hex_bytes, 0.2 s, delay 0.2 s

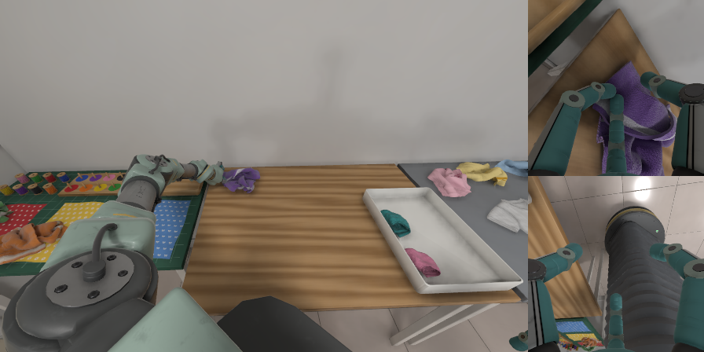R 419 444 38, -18 98 0, -56 -10 -82, 89, tips 0 -53 147, 46 26 146, -46 26 147. L -220 643 779, 12 71 70, 12 -71 70, 23, tips 0 42 146, 8 -4 146, -8 -3 146. Base. Head 37 39. Camera 1443, 0 63 77, 100 0 0

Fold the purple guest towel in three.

8008008008008008005DD8008008008008008008008008007E47BE7B682080D7E9D36800800800800800800800800800800800800800800
